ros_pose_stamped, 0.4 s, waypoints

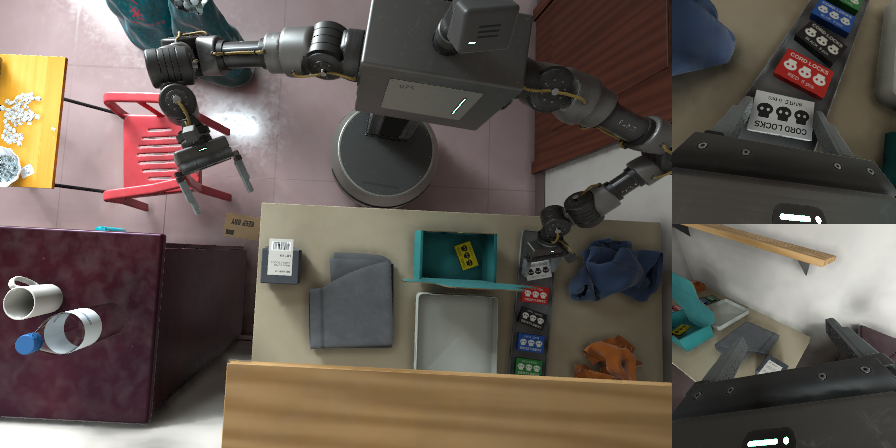R 464 -421 448, 81 53 -23, 58 -72 38, 110. L 486 508 24, 69 24 -68, 33 -94 0, 83. Base. Camera 536 -162 1235, -7 -1 -100, -17 99 0
right_pose: {position: {x: 0.4640, y: -0.4210, z: 0.4476}, orientation: {x: -0.691, y: -0.370, z: -0.618, w: 0.054}}
right_gripper: {position: 0.1100}
left_pose: {position: {x: 0.4857, y: 0.5079, z: 0.0240}, orientation: {x: -0.904, y: -0.153, z: -0.393, w: 0.068}}
left_gripper: {position: 0.0834}
base: {forward: 0.0000, left: 0.0000, turn_left: 0.000}

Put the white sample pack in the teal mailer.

right_pose: {position: {x: 0.4638, y: -0.4209, z: 0.4478}, orientation: {x: -0.691, y: -0.370, z: -0.618, w: 0.054}}
left_pose: {position: {x: 0.4670, y: 0.4693, z: 0.1143}, orientation: {x: -0.916, y: 0.036, z: -0.398, w: -0.016}}
left_gripper: {position: 0.0800}
